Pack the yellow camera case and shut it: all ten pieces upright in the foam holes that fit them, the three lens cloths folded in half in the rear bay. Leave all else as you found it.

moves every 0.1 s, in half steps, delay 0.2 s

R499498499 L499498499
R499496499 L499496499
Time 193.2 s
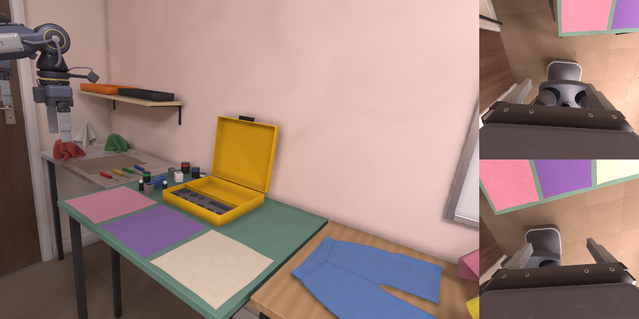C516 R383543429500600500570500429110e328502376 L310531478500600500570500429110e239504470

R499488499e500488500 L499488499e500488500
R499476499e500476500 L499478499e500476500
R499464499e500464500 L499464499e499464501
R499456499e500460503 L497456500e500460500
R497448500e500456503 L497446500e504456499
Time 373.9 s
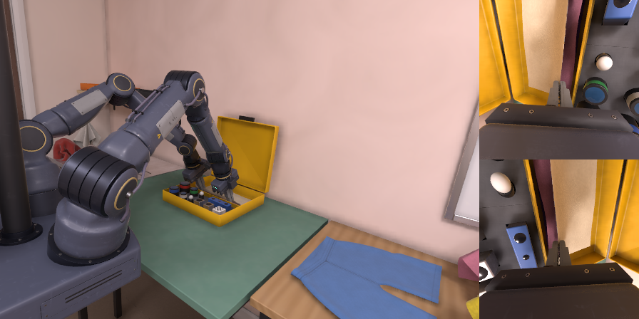C516 R496617515525591534555458572002e459507445 L464617539526591533445542428002e389515506

hold
hold
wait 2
R497488497 L499490496
R496478496 L497478494
R493458493 L494458489
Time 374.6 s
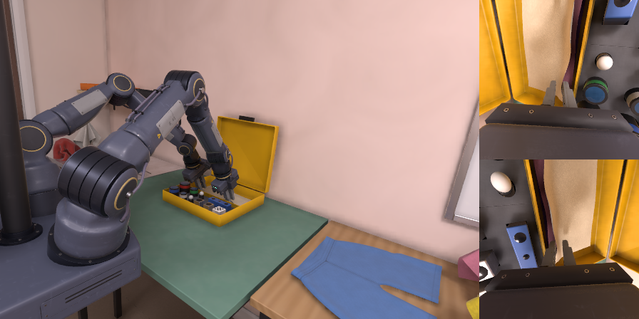C516 R496617515525591534555458572013e459507445 L464617539526591533445542428013e389515505

R490446487497500500500 L491444486499498501500
R487436485496500501500 L489438483496498504500e472474497
R487440485494500503500 L489442483493500504500
R490452487496500504500 L489454486
R493470490 L493470490497500503500
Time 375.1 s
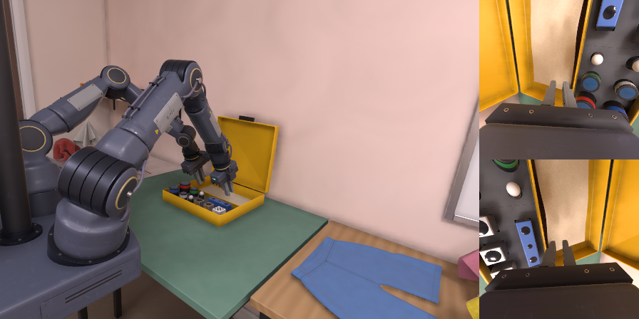C516 R494605513524591532555460573013e457498439 L462605536524592532444540427013e383508504

R497488494499500501500 L497486494
R499494496
L499498499
hold
R499498499500500500540 L499498499500500500540
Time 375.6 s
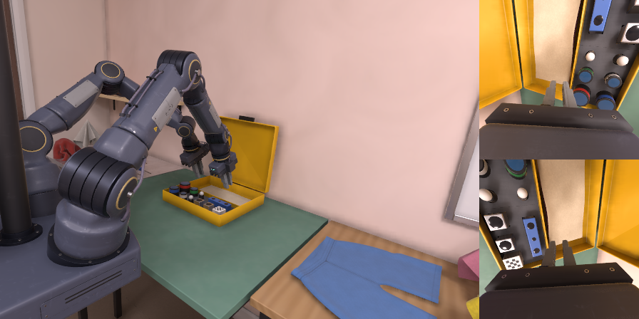C516 R493600511523593530556462574013e457495436 L461600535523593530444538426013e381506503

R500498497500500500540 L499496499499498499540
R501494493499500501540 L500490497497496497540
R503490486497500503540 L500482497494490494540
R504484479497500503540 L501474496491486492540
R507480470494500503540 L500464494489480489540
R508474469494500503540 L500458494484478487540
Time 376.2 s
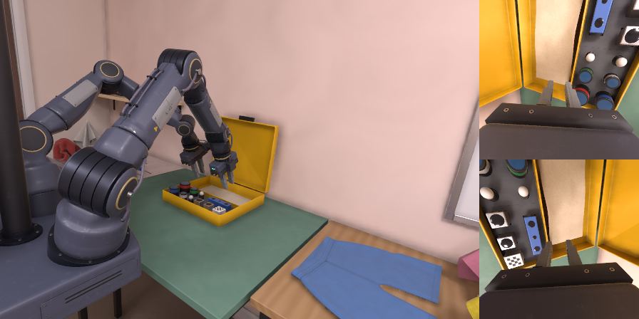C516 R493599509522593529556464574041e458494434 L461598535524593528448537423037e380504503

R508474466494500503540 L500454494483476486540
R510472465494500506540 L501452496483474486527
R509472462494500506533 L503452494483474486500
R511474463493500504500 L506454494484474485500
R509474462493500504500 L507456496484474485500
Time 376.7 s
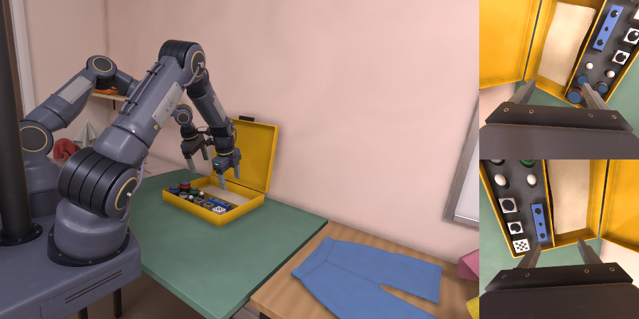C516 R496592501518595524557469576089e462489427 L462587534529593521470530409100e374501503

R509476462493500504500 L510454498484474485500
R509478459494500506500 L514454503484474485500
R509480459494500506500 L518452504489474483500
R511480457493500504500 L523452508496474482500
R509484456493500504500 L527450510501476479500
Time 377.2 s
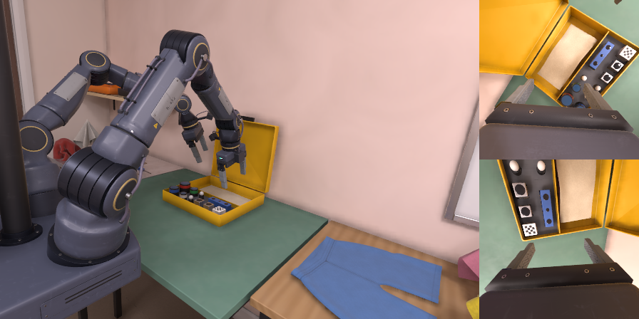C516 R498586492514597519558476577100e464485420 L464576534538591516496519402100e371498501

R512486456493500504500 L531452514504474479500
R511488457494500506500 L536452515504474479500
R511490455494500506500e504492482 L538452518504474479500
R509492453493500504500 L540452519505474477500
R508494455493500504500 L540450519505474477500
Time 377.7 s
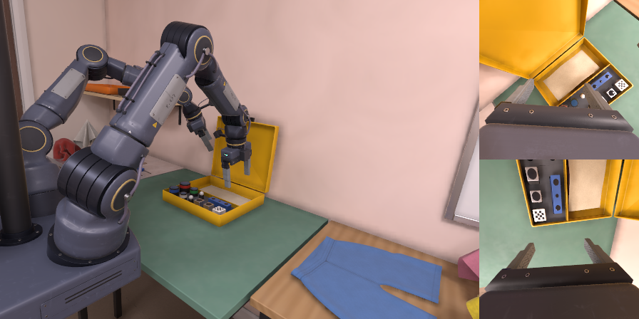C516 R502583481510599514559483579100e466483413 L472563538549583527522519404100e373493497

R509496453494500503500 L540452519504474479500
R511498455496500504500 L538452521504474479500e529498481
R509500453493500504500 L538452521505472477500e532498481
R508500455493500504500 L536454521504474479500e535498478
R509498453493500504500 L538450521504474479500e539498474
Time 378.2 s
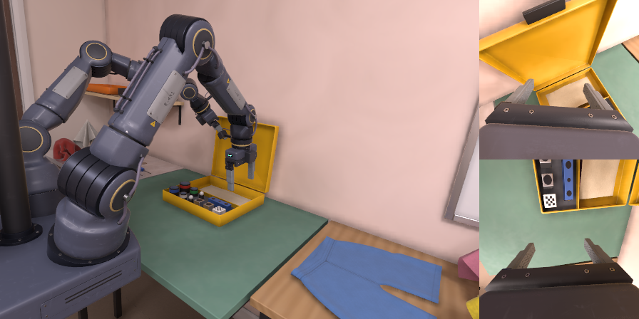C516 R505582470506599509560489579100e467481407 L483551543555572543547516413100e379491491

R511498455496500504500 L537452519504474479500e542502474
R509498456496500504500 L537452519507474479500e544506473
R508500455493500504500 L536452521505474477500
R508498457493500504500 L533454518504474479500
R507498465 L527460515504478482500
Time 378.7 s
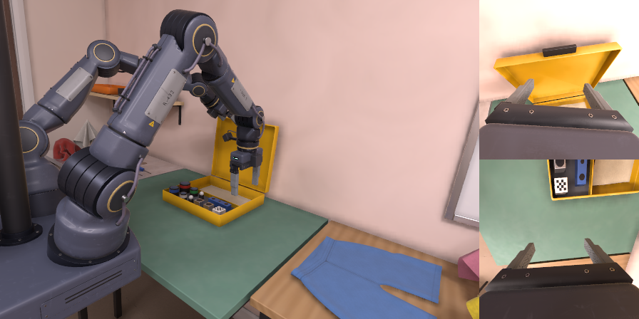C516 R507582458503600504560496580100e469480402 L493540549556559559568508427100e390492484

R504498470497500503500 L523466511503482486500
R503498480 L514476508503488491500
R501498487 L506486506503492494500
hold
L500496500
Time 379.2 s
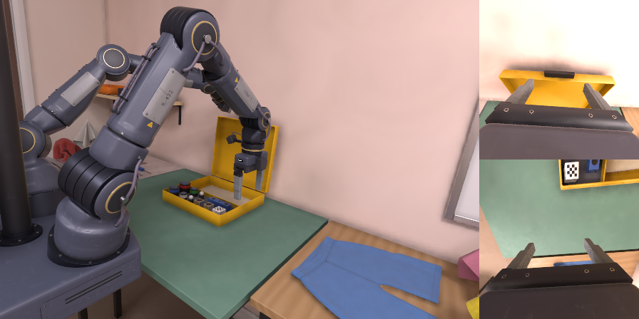C516 R510582451500600500560500580100e470479399 L499532553552551569579501439100e397494481

L497498500
hold
hold
hold
hold
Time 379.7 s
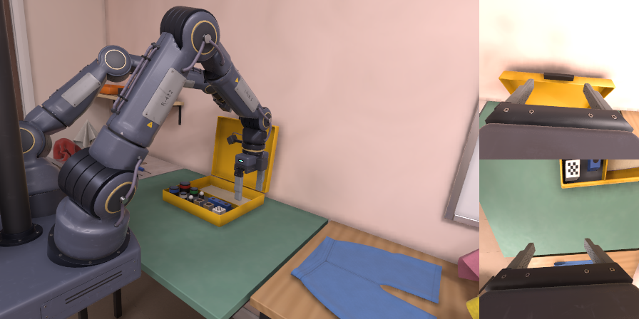C516 R510582450500600500560500580100e470479399 L500531553552550569580500440100e397494480

R496498499 L494498500
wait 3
L499500501
L501502504
L504506510
L509510514
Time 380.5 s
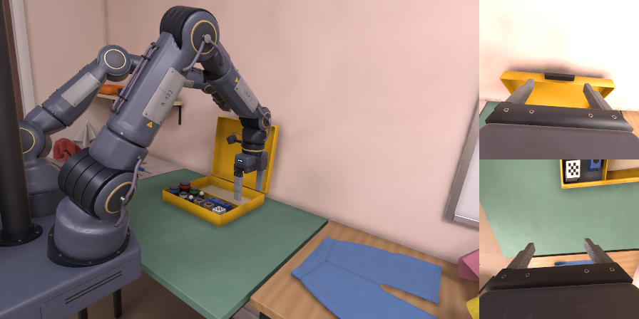C516 R509582450500600500560500580100e470479399 L499531553552550569580500440100e397495481

L513512518
L517516520
L517516522
L517516525499502499500
L516514521
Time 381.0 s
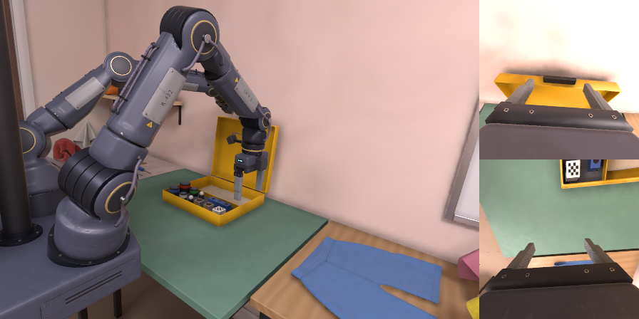C516 R509582450500600500560500580100e470479399 L503535558552550569580500440100e402501484

L511512517
L506508508
L503502506
hold
hold
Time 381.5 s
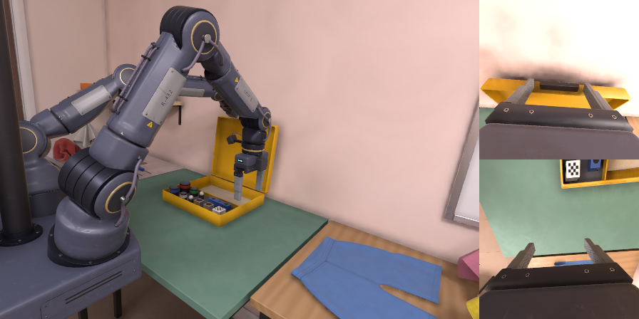C516 R509582450500600500560500580100e470479399 L507538563553550568579500439100e406508486

hold
L496498499
hold
L496498499500500500495
hold
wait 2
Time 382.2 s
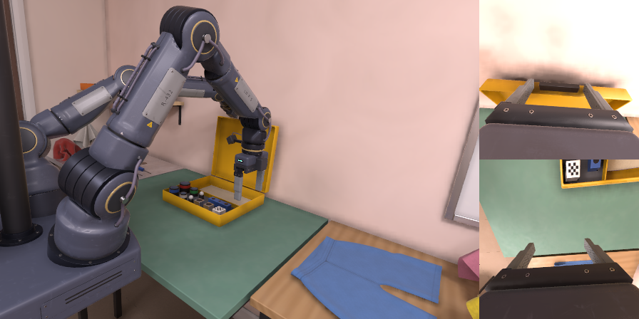C516 R509582450500600500560500580100e470479399 L507538563553550568579500439100e406508486

L499498499500500500495
hold
L497498500501500499495
L496498499
L496498499500500500495
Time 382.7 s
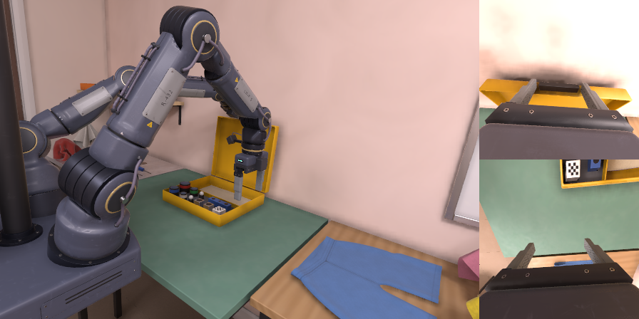C516 R509582450500600500560500580100e470479399 L507538563553550569579500439085e406508486

hold
L497500500500500500495
hold
L496498499500500500495
hold
hold
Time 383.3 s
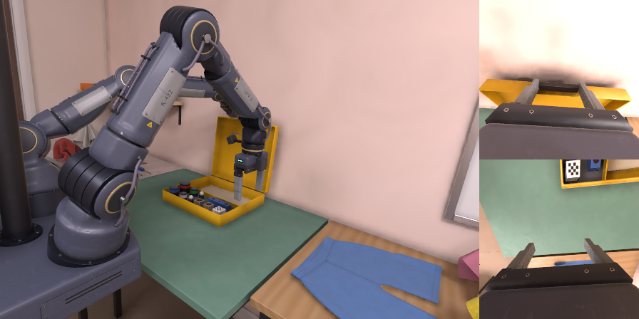C516 R509582450500600500560500580100e470479399 L507538563553550569579500439080e406508486

hold
L494498497
L491498492
L486496486
L480496478499498501500
L474496472
L471496466
L468498464499500501500
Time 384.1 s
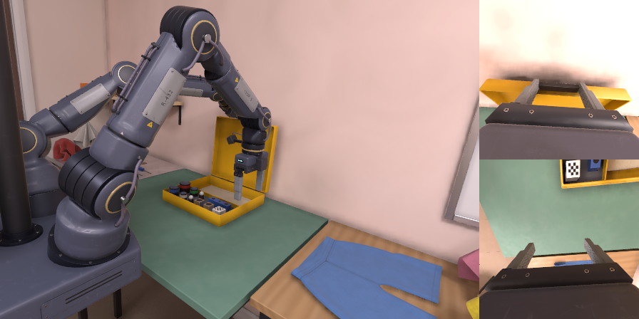C516 R509582450500600500560500580100e470479399 L505538560553550569579500439080e403502484

L467498462
L467500462497500503504
L468502464
L467502462
L467504462e474472486
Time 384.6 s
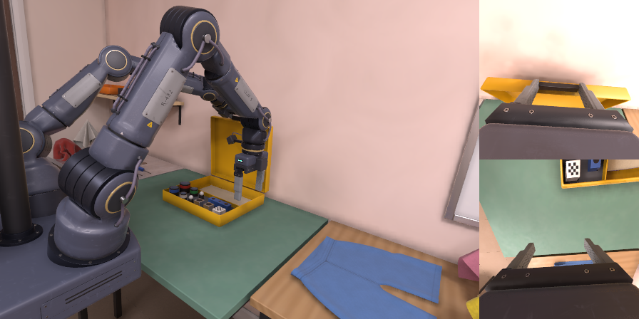C516 R509582450500600500560500580100e470479399 L498538551552551569580500440080e396492478

L467504462497500503500e476476488
L468506464e479478485
L468508464
R497498500 L468508464497500503500
L468510464
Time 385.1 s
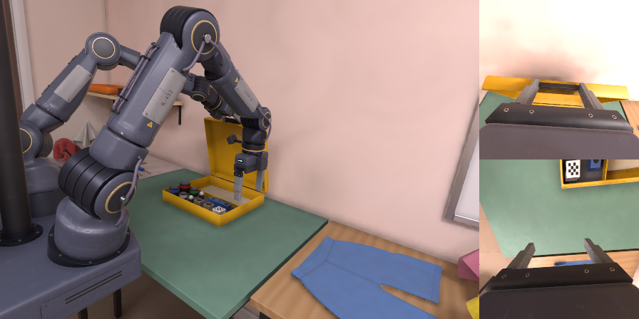C516 R509582450500600500560500580100e470479399 L491540541552552568580500440080e390484472

L468512464
L468514464499500501500
L468514464
L470516465497500503500
L470516465
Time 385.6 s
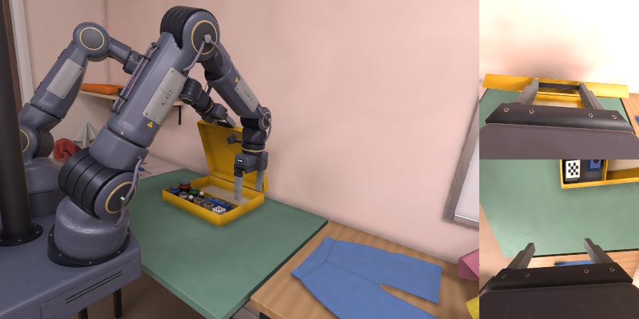C516 R509582450500600500560500580100e470479399 L484543533551553568580500440080e386480466

L470518465
L471518466499500501500
L471520466497500503500
L471522466
L471522466
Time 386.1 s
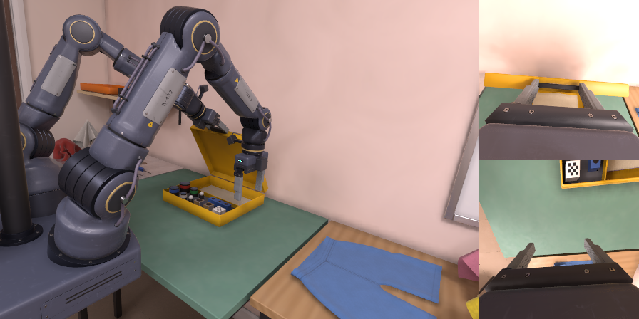C516 R509582450500600500560500580100e470479399 L478548524551554567580500440080e383477462

L471522469499500501500
L477520475
L480516478
L484510485499500501500
L490504490
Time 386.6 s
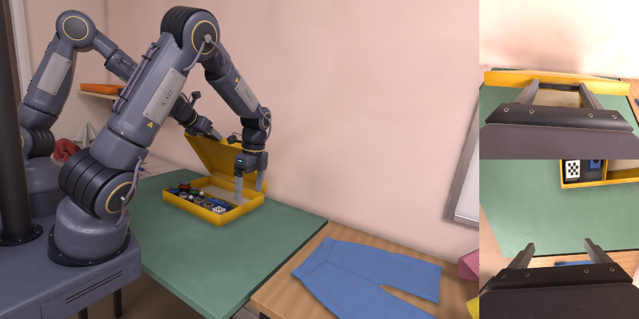C516 R509582450500600500560500580100e470479399 L472554517551555567580500440080e382475459

L493502493
L493500496499500501500
hold
hold
L494498497
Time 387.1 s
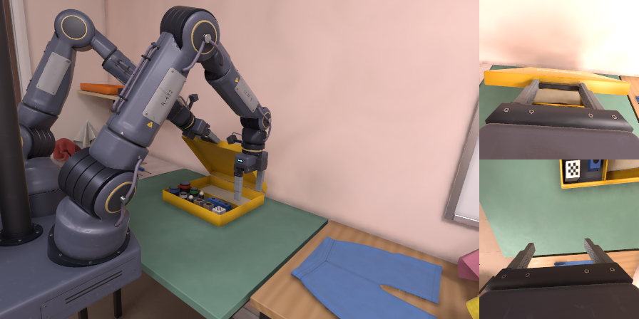C516 R509582450500600500560500580100e470479399 L471556516550555566580500440080e382475458

L493500496499500501500
L491502492
L490506490497500503500
L487508487497500503500
L486512486496500504500
L483514483496500504500
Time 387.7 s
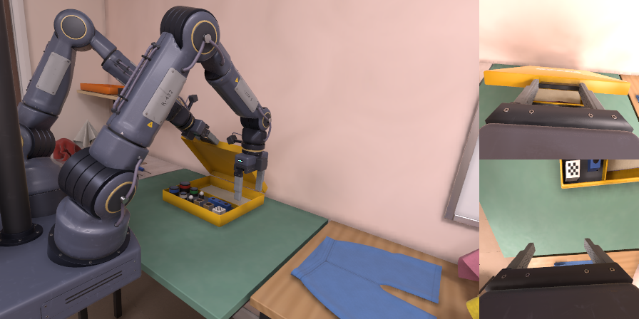C516 R509582450500600500560500580100e470479399 L470557515550556566580500440080e381475458

L483518480496500504500
L480522478496500504500
L479526476496500504500
L477530475494500506500
L477532475494500506500
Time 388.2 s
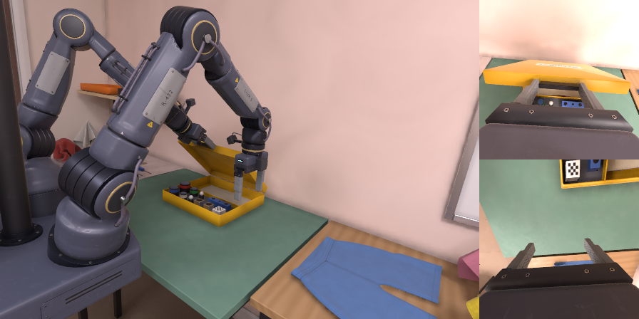C516 R509582450500600500560500580100e470479399 L467562510549560564580500440080e381475457

L477534475494500506500
L479534476494500506500
L480536478494500506500
L480536478493500504500
L481538479493500504500
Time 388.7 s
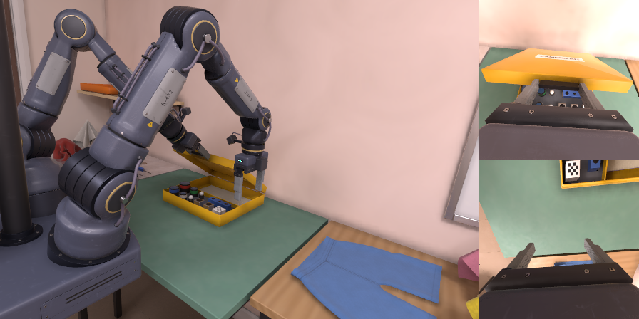C516 R509582450500600500560500580100e470479399 L463570505546564562580500440080e383476457

L481538479493500504500
L483538480494500506500
L483540480494500506500
L484540482493500504500
L484542485492500506500
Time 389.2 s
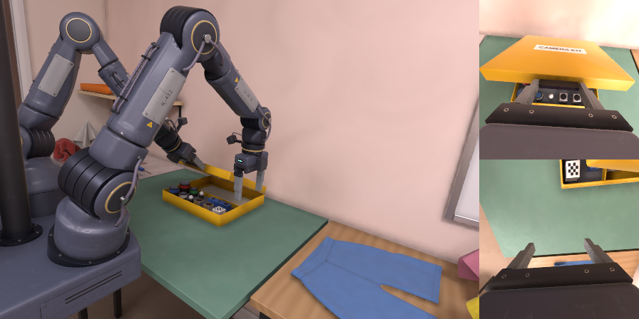C516 R509582450500600500560500580100e470479399 L459580500544568559580500440080e387478457

L486542486493500507500
L486542486494500506500
L487542487494500506500
L489542489493500504500
L489542489494500506500
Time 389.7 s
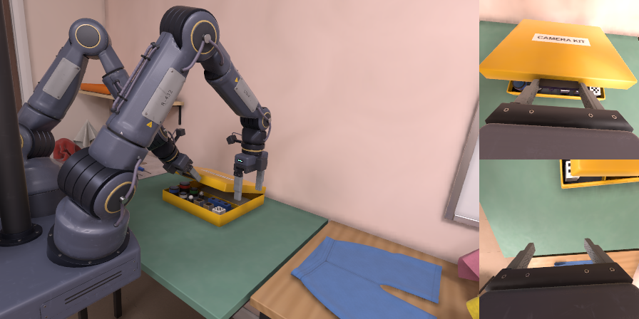C516 R509582450500600500560500580100e470479399 L457591497542572555580500440080e393481459

L490542490494500506500e528520505
L491540492493500504500e526520505
L493538493494500506500
L494536494494500506500
L494530494496500504500
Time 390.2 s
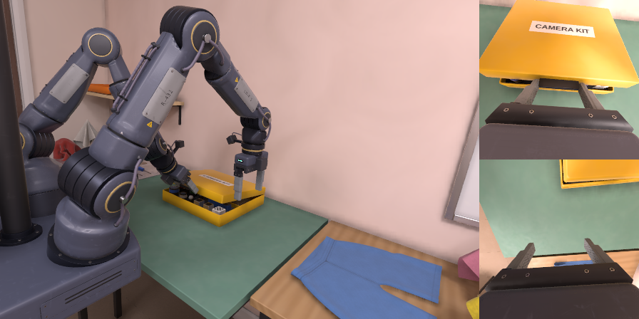C516 R509582450500600500560500580100e470479399 L455601495540576552580500440080e400486462

L494526497496500504500
L494522497
L496516499497500503500
L496514499
L496510499
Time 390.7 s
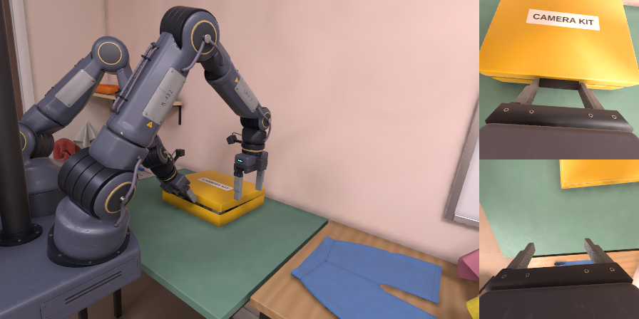C516 R509582450500600500560500580100e470479399 L455608494538578550580500440080e403490464

L497506500499500501500
hold
hold
hold
hold
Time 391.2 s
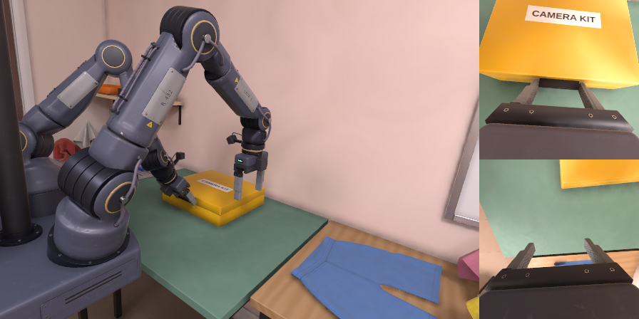C516 R509582450500600500560500580100e470479399 L455611494537579549580500440080e404491465

L497498500499500501524
hold
hold
hold
hold
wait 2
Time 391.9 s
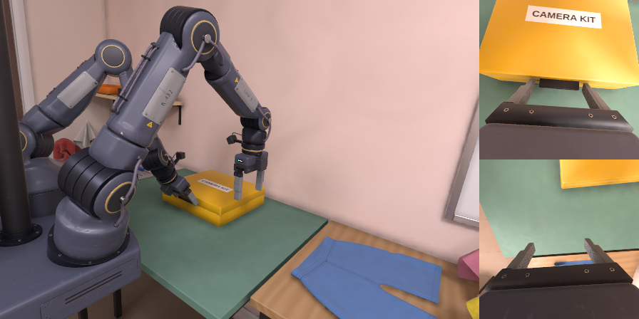C516 R509582450500600500560500580100e470479399 L454610494537579549580500440104e404491465

hold
L496494496
L491488492
L487476485
L481464479e473470476
L473448479499502501500e454456472
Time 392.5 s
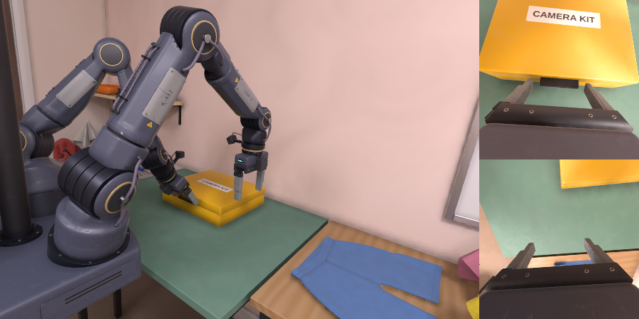C516 R509582450500600500560500580100e470479399 L453608493537579549580500440104e402489464

L467438485496504504500e438450475
L465432502492508509500e421448490
L465434516487512510500e407456518
L466434523486514511500e396468546
L465438524486514511500
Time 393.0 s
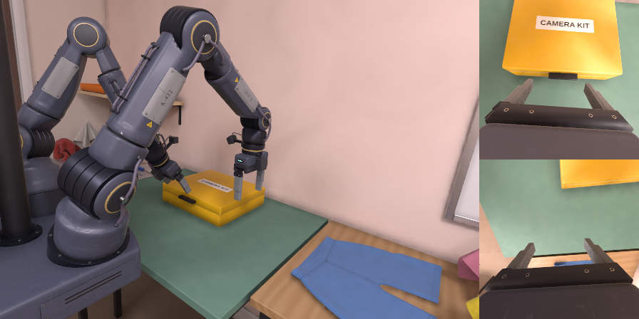C516 R509582450500600500560500580100e470479399 L446593491535583542576500435104e385477460

L468446522489514511500
L475456517490512510500
L482470510493508507500
L489480506496506504500
L493490501
